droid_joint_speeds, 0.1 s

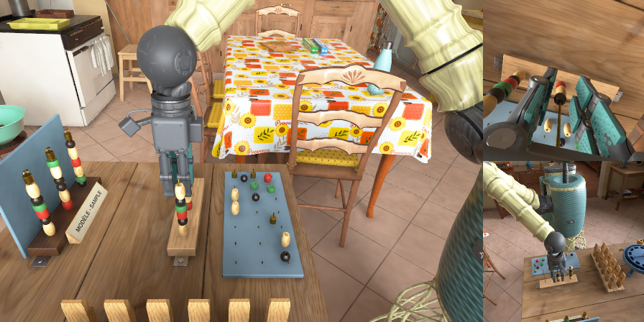R joints 146 31 29 112 -50 -58 47, 676 -207 79, 0 0 -100, -7 -100 0, 28. Torso joints 466. Camera 613 266 427, -10 -84 -54, -100 9 4

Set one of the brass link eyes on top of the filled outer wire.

[0.25, 0.05, -0.11, 0.37, -0.01, 0.11, 0.15, 0.75, 0.000]
